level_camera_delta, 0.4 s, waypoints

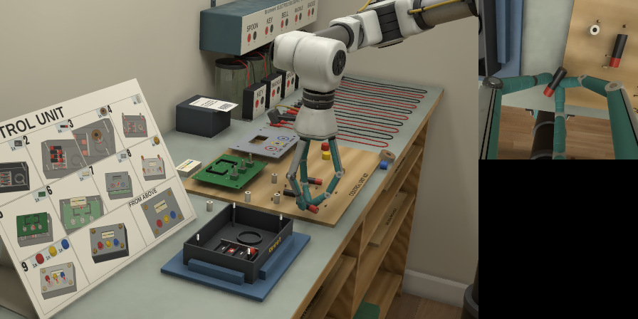R 163 571 1200, 0 100 0, 71 0 70, 8, tips 0 -15 199, 4 6 197, -6 6 197. Base. Camera 616, 2 37 93, 100 -5 0

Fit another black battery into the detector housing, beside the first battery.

R428457406496574500492t500512496i491491495m507493497 B500500500
